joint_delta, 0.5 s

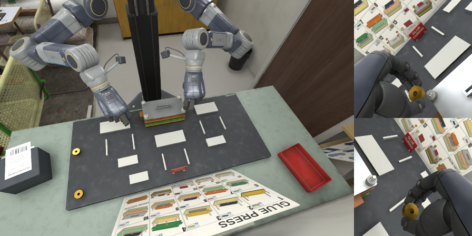R joints 55 71 -78 106 62 -71 20, 506 -166 124, 1 0 -100, 89 45 1, 18, tips 15 30 124, 24 62 125, 6 64 125, -10 42 56, -22 42 51. L joints 36 68 -74 108 44 -87 49, 500 87 132, 0 0 -100, -98 21 0, 19, tips 15 -29 124, 24 -62 126, 6 -64 126, -10 -43 55, -22 -42 51. Torso joints 543. Base. Camera 870 -79 654, -51 18 -84, 25 97 5

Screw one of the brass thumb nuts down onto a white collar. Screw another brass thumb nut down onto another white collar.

R470510512538618500351484t501518494i498491497m500490496r500499501l500500500 L500499499500499501500485t502480494i497512496m500510496r500501500l501500500 T501 B500500500
